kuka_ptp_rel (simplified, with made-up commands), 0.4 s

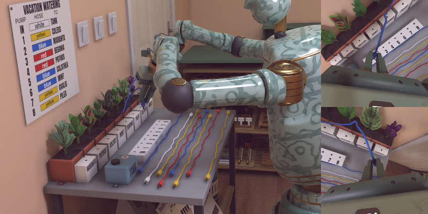R joints 97 55 -63 103 102 -109 -136, 627 -304 198, 51 -1 -86, 49 -82 30, 12. L joints 105 34 -73 109 105 -107 -126, 582 95 198, 47 -17 -86, -73 -63 -27, 12. Torso joints 193. Base. Camera 106 1557 632, 26 -92 -29, -96 -26 -6

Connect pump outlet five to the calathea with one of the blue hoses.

R: PTP_REL {A1 -10.14, A2 3.43, A3 2.46, A4 14.66, A5 -22.92, A6 15.90, A7 21.30}
R: GRIP(0.3)
L: PTP_REL {A1 -7.07, A2 -2.79, A3 -2.22, A4 16.94, A5 -24.68, A6 4.78, A7 30.28}
L: GRIP(0.0)
